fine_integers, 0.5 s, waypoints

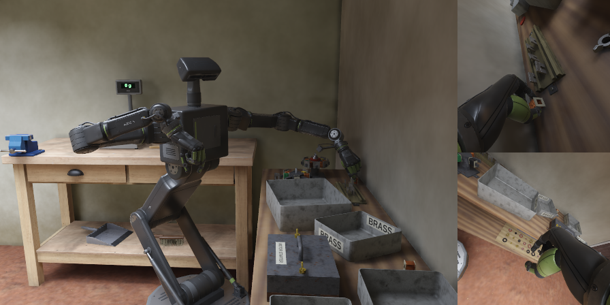R 339 -309 215, -1 0 -100, 87 50 -1, 13, tips 15 27 124, 15 67 126, 7 43 74, -10 40 66, -21 39 60. L 530 535 29, 24 24 -94, -72 70 -1, 8, tips 15 -32 124, 15 -65 125, 6 -44 66, -10 -41 58, -21 -40 53. Base. Camera 1338 -1224 562, -66 72 -21, 74 67 -2
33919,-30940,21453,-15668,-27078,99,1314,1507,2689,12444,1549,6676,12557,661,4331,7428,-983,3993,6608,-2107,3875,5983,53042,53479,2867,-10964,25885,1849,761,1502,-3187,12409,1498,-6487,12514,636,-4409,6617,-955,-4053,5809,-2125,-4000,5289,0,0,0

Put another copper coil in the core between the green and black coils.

33898,-30940,21461,-15664,-27072,99,1305,1530,2683,12445,1585,6653,12557,657,4334,7401,-987,3987,6606,-2159,3865,5980,53103,53499,9952,-10968,25872,1845,0,1688,-5221,11664,1837,-4430,11825,636,-4408,6328,-1056,-4176,5674,-2123,-4085,5129,4,-1,-1
